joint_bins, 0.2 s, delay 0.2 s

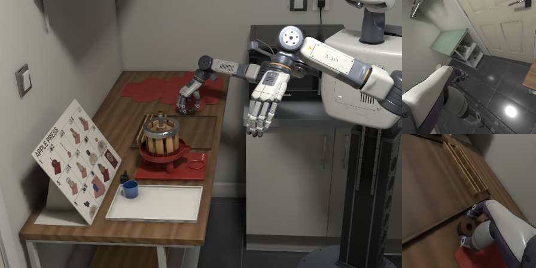R joints -45 41 90 49 78 -72 -65, -17 -821 18, 0 0 -100, 87 -50 0, 37, tips 16 22 124, 23 73 125, 6 73 125, -10 40 61, -21 40 55. L joints 102 1 -69 68 59 -98 61, 621 -71 417, 0 0 -100, -100 0 0, 96, tips 15 12 123, 21 -106 124, 4 -106 125, -13 -107 122, -28 -104 102. Torso joints 720. Base. Camera 1753 583 1059, -71 -54 -46, -59 81 -4

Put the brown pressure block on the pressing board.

126 126 129 137 127 126 135 57 128 128 128 128 128 128 128 128 128 128 128 127 127 128 127 128 128 128 128 128 128 128 255 128 128 128 128 128 128 128 128 128 128 128 128 128 128 128 128 128 128 128
